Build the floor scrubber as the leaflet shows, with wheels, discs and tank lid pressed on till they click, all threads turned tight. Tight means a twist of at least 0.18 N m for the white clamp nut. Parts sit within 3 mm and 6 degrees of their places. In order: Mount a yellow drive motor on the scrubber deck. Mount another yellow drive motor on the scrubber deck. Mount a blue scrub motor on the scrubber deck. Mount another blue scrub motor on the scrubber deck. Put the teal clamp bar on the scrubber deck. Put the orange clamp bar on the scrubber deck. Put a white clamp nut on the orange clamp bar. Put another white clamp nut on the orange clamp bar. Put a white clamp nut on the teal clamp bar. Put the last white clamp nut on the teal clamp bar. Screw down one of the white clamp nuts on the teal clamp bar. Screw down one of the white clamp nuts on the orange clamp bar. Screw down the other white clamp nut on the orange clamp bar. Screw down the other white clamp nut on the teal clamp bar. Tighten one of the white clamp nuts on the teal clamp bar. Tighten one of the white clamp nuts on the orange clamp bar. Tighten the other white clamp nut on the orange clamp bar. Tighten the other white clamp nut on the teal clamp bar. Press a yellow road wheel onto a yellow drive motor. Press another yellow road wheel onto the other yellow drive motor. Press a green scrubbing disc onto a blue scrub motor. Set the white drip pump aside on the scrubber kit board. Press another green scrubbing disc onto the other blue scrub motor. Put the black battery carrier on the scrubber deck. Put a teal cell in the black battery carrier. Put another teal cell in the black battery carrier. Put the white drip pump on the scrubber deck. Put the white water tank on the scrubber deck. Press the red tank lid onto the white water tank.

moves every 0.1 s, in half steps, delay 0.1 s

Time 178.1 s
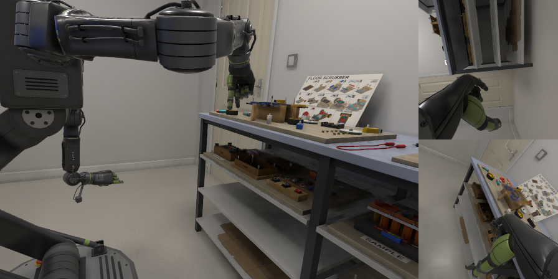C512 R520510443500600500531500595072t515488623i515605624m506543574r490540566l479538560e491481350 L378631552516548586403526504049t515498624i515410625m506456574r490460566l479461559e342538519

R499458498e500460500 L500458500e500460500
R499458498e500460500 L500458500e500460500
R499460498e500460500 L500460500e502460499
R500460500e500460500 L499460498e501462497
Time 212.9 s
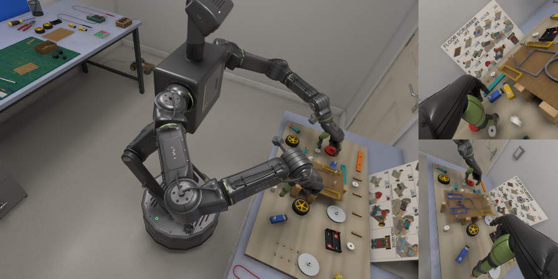C546 R592671366500600500593500537072t515488623i517605624m506544587r490538574l479537563e501640331 L655698437508599488422514561033t515487624i515420625m506456574r490459566l478461559e598658527

Rm499550519r497566529l491565529
Rm500531503r500542507l494555506
Rm500513500r500519498l499525495
Rl500509495
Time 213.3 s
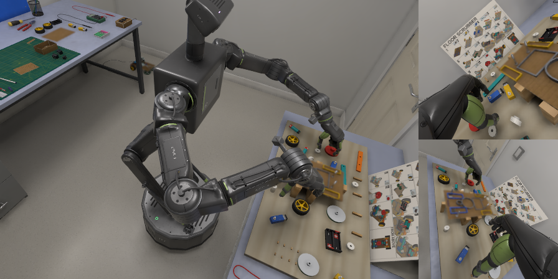C546 R592671366500600500593500537096t515488623i521606624m504601625r487602623l472596607e501640331 L655698437508599488422514561033t515487624i515420625m506456574r490459566l478461559e598658527

R498498506496496501500t500510501i500484501m500488500r500491499l501491504 L493490510502504501500t500511500i500489500
R496498513485486502500t500511502i500483502m500488500l500490505 L480472530504514501500t500522500i500477500
R495498524474476504500t500514501i500485501m500489500r500489500l500489504 L470452549506522502500t500523498i500477498
R493498531463466505500t500512500i500487500m500488500r500488500l500489502 L459438565508528502500
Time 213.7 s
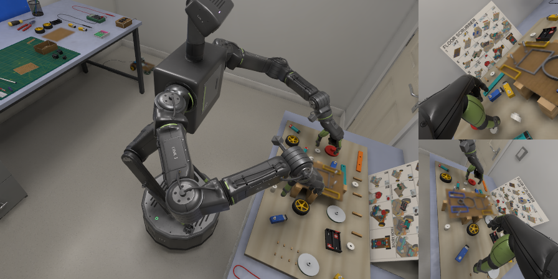C546 R592671366499600495591503541083t515496624i521593625m504596625r487597622l473593608e502639331 L653696440507599489424512564051t515498625i515407626m506456574r490459566l478461559e598657530

R491500537456458505500t500510500i500489500m500488500r500488500l500487500 L455430572508534502500
R491502537453456504500t500510500i500489500m500488500r500489500l500489500 L452426575507536504500
R489502536453454504500t500510500i500489500m500488500r500488500l500491500 L452428573509536505500t500501500
R488504534455454505500t500509500i500495500m500489500r500488500l500495500 L454430569509534505500
